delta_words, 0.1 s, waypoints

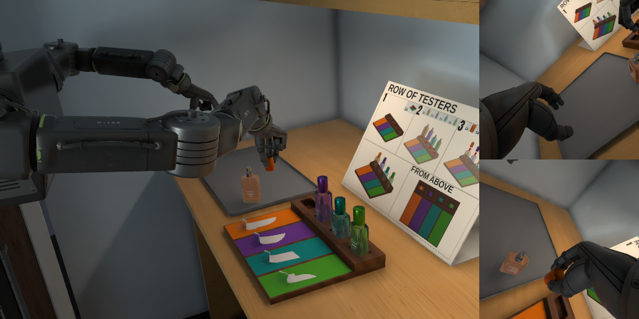R 19 467 1084, 0 100 0, 52 0 85, 15, tips 13 23 104, 21 50 106, 6 51 105, -8 35 47, -18 35 43. L -147 421 1312, 0 100 1, -95 0 -33, 39, tips 12 -14 105, 20 -65 105, 5 -65 105, -8 -34 55, -18 -33 50. Base. Camera 604, -5 39 92, 99 12 0

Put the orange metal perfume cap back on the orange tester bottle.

R left 45 up 3 away 39 tipaway 0 close 15t502516495i498491497m500493497r500500500l501499501 L away 1 tipaway 0 close 1t500500500m500500500r500500500l499500498 B500500500
